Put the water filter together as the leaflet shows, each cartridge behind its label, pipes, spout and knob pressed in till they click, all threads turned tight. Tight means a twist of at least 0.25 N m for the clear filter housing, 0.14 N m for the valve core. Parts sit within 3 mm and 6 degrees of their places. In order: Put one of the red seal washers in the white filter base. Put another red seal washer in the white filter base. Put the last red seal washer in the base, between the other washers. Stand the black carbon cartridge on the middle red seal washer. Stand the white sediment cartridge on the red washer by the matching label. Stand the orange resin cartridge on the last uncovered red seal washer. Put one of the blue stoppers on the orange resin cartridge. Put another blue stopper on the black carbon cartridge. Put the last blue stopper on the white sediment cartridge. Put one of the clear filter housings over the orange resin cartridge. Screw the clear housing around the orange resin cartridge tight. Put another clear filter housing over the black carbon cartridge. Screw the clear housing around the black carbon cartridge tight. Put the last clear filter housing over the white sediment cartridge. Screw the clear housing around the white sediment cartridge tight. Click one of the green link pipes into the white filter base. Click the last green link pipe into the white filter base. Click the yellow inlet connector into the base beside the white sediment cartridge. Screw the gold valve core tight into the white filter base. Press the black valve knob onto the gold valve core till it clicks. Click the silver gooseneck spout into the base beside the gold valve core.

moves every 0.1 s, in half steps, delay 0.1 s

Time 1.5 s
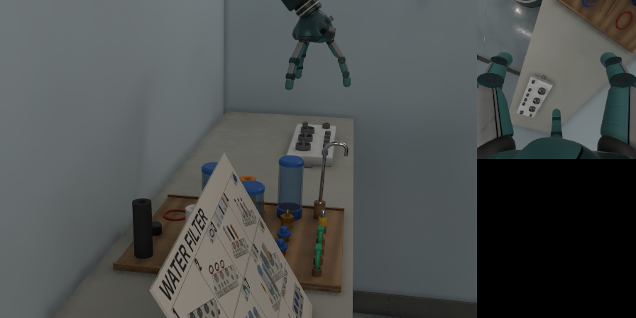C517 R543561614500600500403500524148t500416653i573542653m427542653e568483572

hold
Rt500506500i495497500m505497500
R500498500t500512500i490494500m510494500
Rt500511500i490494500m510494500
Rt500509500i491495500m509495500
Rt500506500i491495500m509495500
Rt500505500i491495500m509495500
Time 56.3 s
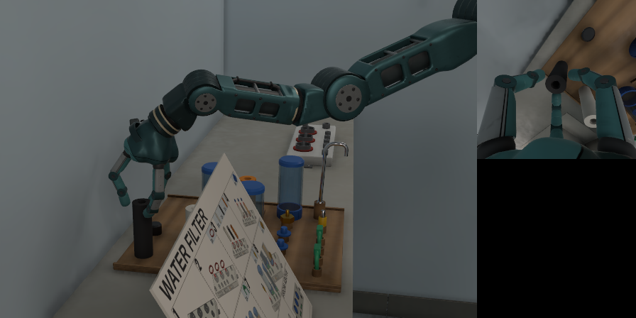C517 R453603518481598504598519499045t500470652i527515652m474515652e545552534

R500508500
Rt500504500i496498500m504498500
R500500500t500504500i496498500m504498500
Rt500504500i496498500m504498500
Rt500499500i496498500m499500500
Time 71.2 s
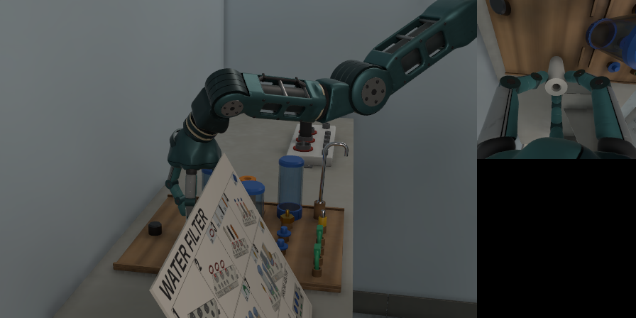C517 R479603511500600500581500441031t500476652i520512652m479512652e553548526

R502474501
R502452510499502502500i482489490
R508434522
R514420540500506500500
R519412559500508500500
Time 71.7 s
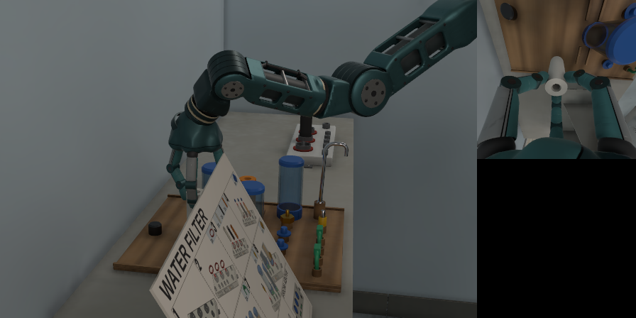C517 R479594513499600500580500441030t500477652i520511651m480512652e554549528

R522410574502510501500
R524414584502510501500
R527424594502510501500
R526434601502510501500
R528450608503512503500
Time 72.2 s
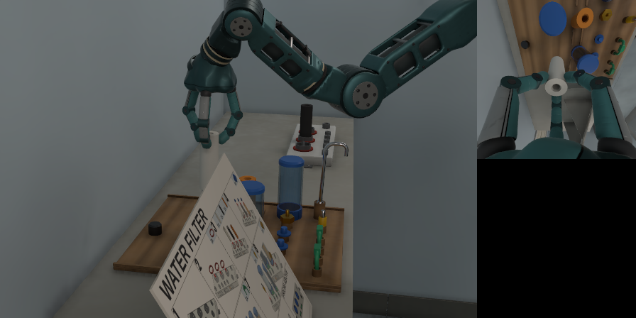C517 R485571532497600500575502434030t500477652i520511651m480512652e552551536

R531470615502512501500
R535494619503512500500
R538510618501512498500
R541522615501512498500
R543528612501512498500
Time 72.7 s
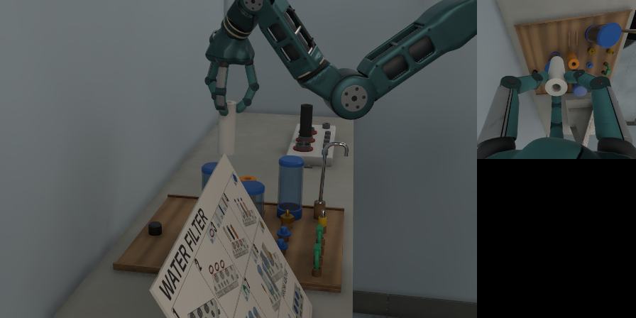C517 R494566562496600502568504426030t500477652i520511651m480512652e553556551

R547530610501512498500
R551526608501514498500
R559524605500514497500
R565520604500514497500
R570518601498514499500
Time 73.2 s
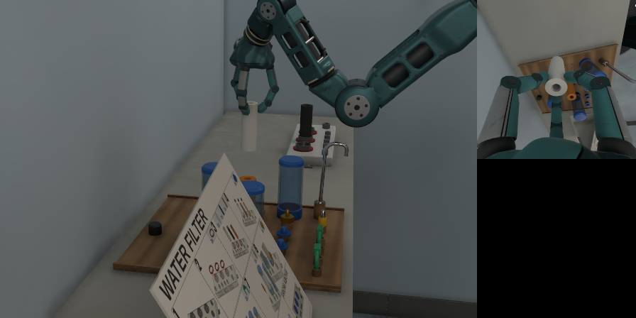C517 R507573592498600502558503419030t500477652i520511651m480512652e562565568

R573516598498514499500
R575516594500514497500
R576516590500514497500
R571516581498512499500
R563512572498510499500
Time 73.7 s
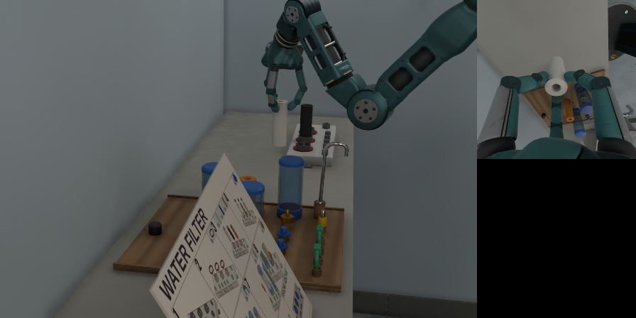C517 R527577618499600500547501412030t500477652i520511651m480512652e573570581

R550508556500508497500
R535504539501506498500
R519502521501504498500
R508500509
R503500503i483489491m519488489
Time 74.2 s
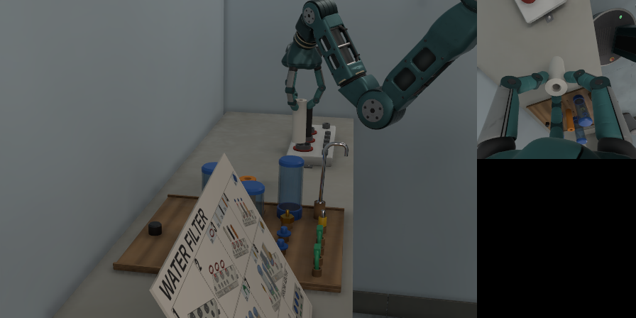C517 R539580631500600500541500409030t500477652i520511651m480512652e580571588

hold
hold
hold
B497500498
B489500492
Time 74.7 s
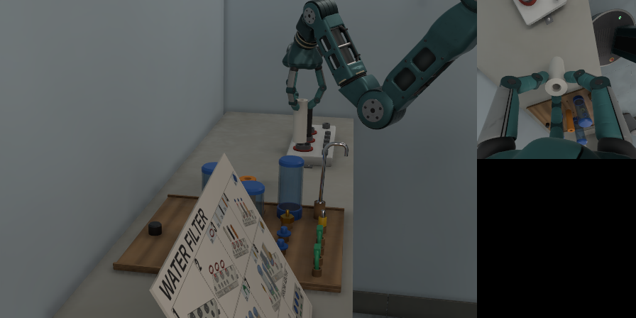C517 R539580632500600500541500409030t500477652i520511651m480512652e580571588

B478500486
B467500482
Rt500515493i483489491m518488490 B456500478
Ri483489491m518488490 B448501470
R504496498i483489491m518488490 B441501463
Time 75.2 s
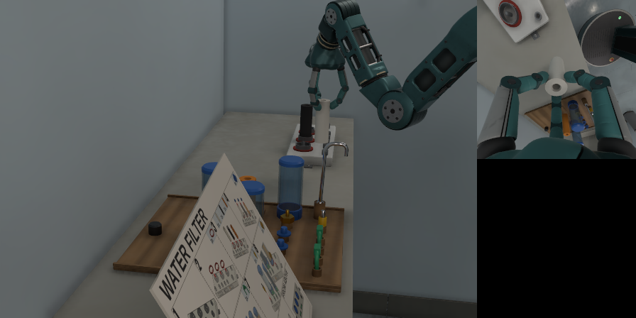C517 R558580633501600500534499406029t500477652i520511651m480512652e595571586

Ri483488491m518488490 B437501460
R500500500500502500500i483488491m518488490 B434501457
Ri483488491m518488490 B433502454
R501498498i483488491m518488490 B435502454
Ri483488491m518488490 B439501457
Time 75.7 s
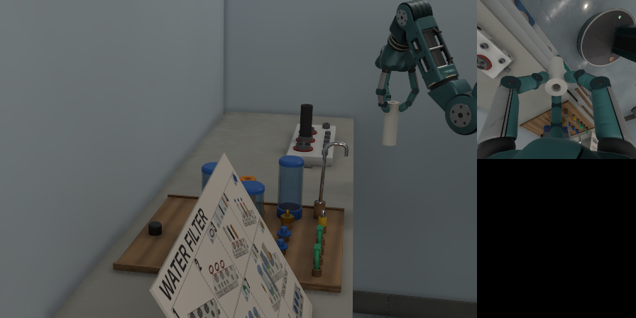C517 R602580627501600500517500402029t500477652i520511652m480512652e631571575

Ri483488491m518488490 B445501461
Ri483488491m518488490 B452501464
Ri483488491m518488490 B462501471
Ri483488491m518488490 B472500480
R495504503i483488491m518488490 B483500488
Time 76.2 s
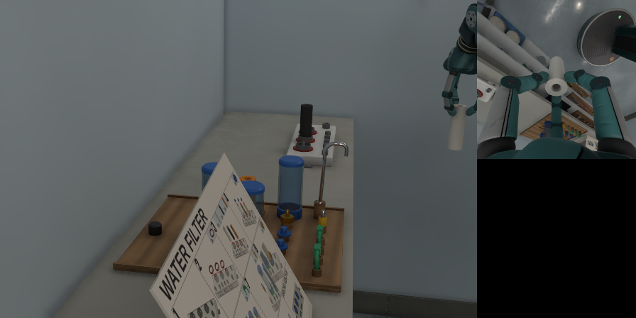C517 R639579617500600500504500400029t500477652i520511652m480512652e660571562

R493504502i483488491m518488490 B495500493
Ri483488491m518488490 B508500487
Ri483488491m518488490 B521499474
Ri483488491m518488490 B532498457
R500502508i483488491m518488490 B542497445
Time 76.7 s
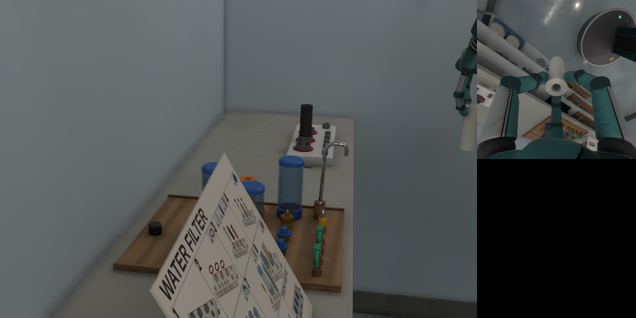C517 R644579619500600500499500400029t500477652i520511652m480512652e663571563

Ri483488491m518488490 B551497437
R501502504i483488491m518488490 B557496432
Ri483488491m518488490 B560495427
Ri483488491m518488490 B561495425
Ri483488491m518488490 B560495430
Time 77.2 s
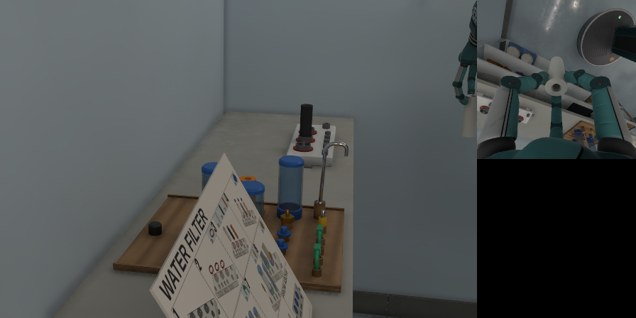C517 R658580652501600500475500403029t500477652i520511652m480512652e664571593

Ri483488491m518488490 B555496435
Ri483488491m518488490 B548497444
Ri483488491m518488490 B539497455
Ri483488491m518488490 B529498466
Ri483488491m518488490 B517499481
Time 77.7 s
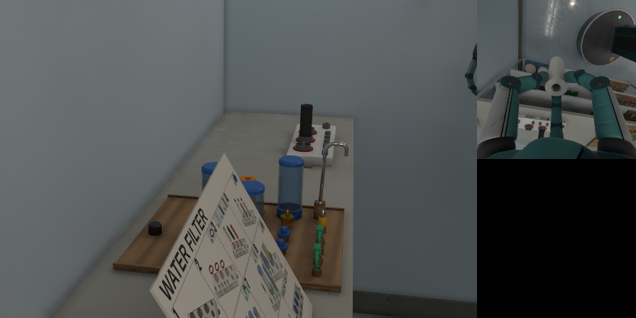C517 R679580682500600499453499412029t500477652i520511652m480512652e671571622

R499496494i483488491m518488490 B506499497
R497496495i483488491m518488490 B502499507
Ri483488491m518488490 B504499516
Ri483488491m518488490 B509499526
R497502505500498500500i483488491m518488490 B514499538
